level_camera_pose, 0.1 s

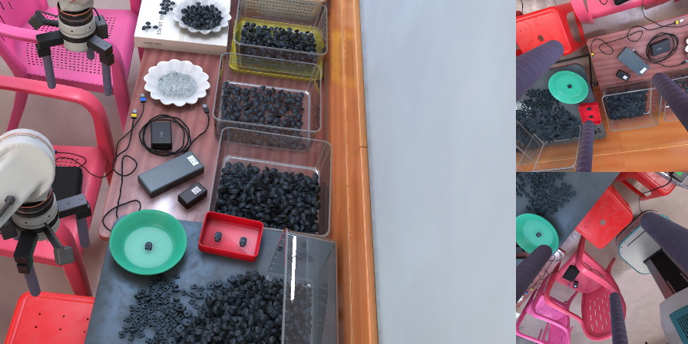R -243 991 580, 0 100 0, -6 0 -100, 116. L -251 991 1012, 0 100 0, 6 0 100, 116. Camera 1327, 9 78 62, 99 -12 0
R439748395500600500494500400116 L437748503500600500506500600116

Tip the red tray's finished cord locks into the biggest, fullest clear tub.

hold
